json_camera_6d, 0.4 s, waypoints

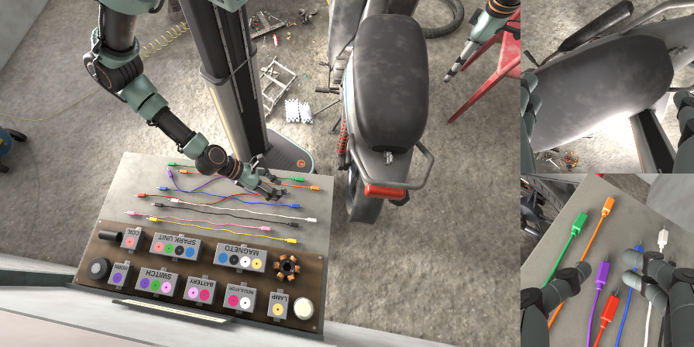R 57 43 854, 81 34 47, 15 67 -73, 30, tips 0 -24 146, 12 23 147, -12 23 147. L 559 -315 758, 9 39 91, -64 72 -24, 126, tips 0 75 145, 12 -74 147, -12 -74 147. Base. Camera 844, -10 -39 -91
{"right": {"position": [0.057, 0.043, 0.854], "rotation": [0.562, -0.665, -0.492, 0.149, 0.666, -0.730], "gripper": 0.030, "thumb": [0.000, -0.024, 0.146], "index": [0.012, 0.023, 0.147], "middle": [-0.012, 0.023, 0.147]}, "left": {"position": [0.559, -0.315, 0.758], "rotation": [0.759, 0.566, -0.322, -0.645, 0.724, -0.245], "gripper": 0.126, "thumb": [0.000, 0.075, 0.145], "index": [0.012, -0.074, 0.147], "middle": [-0.012, -0.074, 0.147]}, "base": [0.000, 0.000, 0.000]}

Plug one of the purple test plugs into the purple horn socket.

{"right": {"position": [0.061, 0.049, 0.868], "rotation": [0.560, -0.670, -0.487, 0.157, 0.663, -0.732], "gripper": 0.018, "thumb": [0.000, -0.019, 0.146], "index": [0.012, 0.016, 0.147], "middle": [-0.012, 0.016, 0.147]}, "left": {"position": [0.559, -0.315, 0.758], "rotation": [0.759, 0.566, -0.323, -0.645, 0.724, -0.245], "gripper": 0.126, "thumb": [0.000, 0.075, 0.145], "index": [0.012, -0.074, 0.147], "middle": [-0.012, -0.074, 0.147]}, "base": [0.000, 0.000, 0.000]}
